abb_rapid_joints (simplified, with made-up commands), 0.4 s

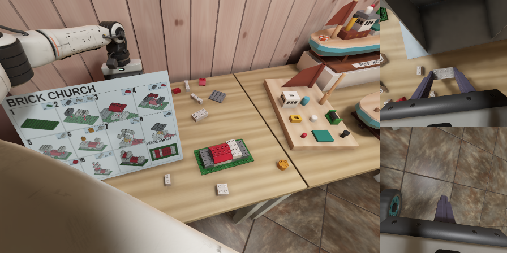R joints -16 9 10 28 -85 -3 -99, 73 -423 333, 19 -27 -94, -5 -96 26, 0. L joints 79 51 -94 52 -80 84 -143, 506 454 799, -15 -13 -98, -61 79 -1, 62. Torso joints 343. Base. Head 25 52. Camera 138 32 1305, 56 26 -79, 42 -91 0
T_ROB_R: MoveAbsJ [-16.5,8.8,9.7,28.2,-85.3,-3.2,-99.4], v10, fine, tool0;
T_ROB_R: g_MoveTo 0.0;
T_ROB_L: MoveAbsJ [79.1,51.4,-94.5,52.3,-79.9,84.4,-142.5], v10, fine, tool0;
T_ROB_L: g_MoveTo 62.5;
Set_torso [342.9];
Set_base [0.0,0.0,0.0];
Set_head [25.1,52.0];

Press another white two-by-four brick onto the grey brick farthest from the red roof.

T_ROB_R: MoveAbsJ [-16.5,8.8,9.8,28.2,-85.2,-3.2,-99.6], v10, fine, tool0;
T_ROB_L: MoveAbsJ [86.5,46.6,-95.3,55.1,-78.9,86.4,-120.8], v300, fine, tool0;
T_ROB_L: g_MoveTo 52.5;
